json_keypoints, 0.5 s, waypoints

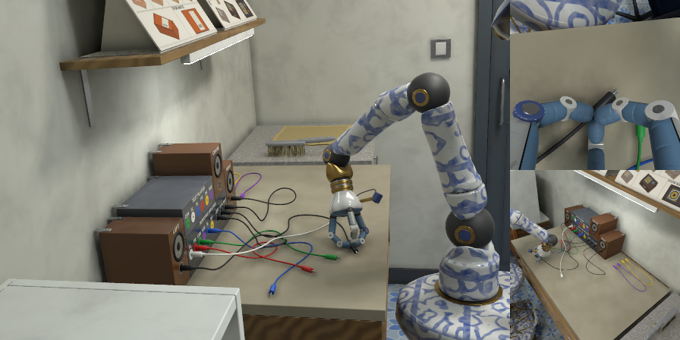R 346 2 6, -24 49 -84, 59 76 27, 3, tips 0 -10 132, 7 4 129, -8 6 133. Base. Camera 58 1396 687, 35 -89 -30, -94 -34 -8
{"arm": {"points": [375.4, -56.8, 106.6, 339.7, -7.0, 2.8, 353.2, 10.4, 9.0], "thumb": [0.0, -10.5, 132.3], "index": [7.3, 4.0, 128.7], "middle": [-7.6, 5.7, 132.9]}, "base": [0.0, 0.0, 0.000]}

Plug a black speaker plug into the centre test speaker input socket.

{"arm": {"points": [375.1, -56.2, 140.5, 340.2, -5.3, 37.1, 352.0, 9.9, 42.5], "thumb": [0.0, -4.1, 129.4], "index": [2.9, 1.6, 128.4], "middle": [0.6, -0.1, 127.0]}}
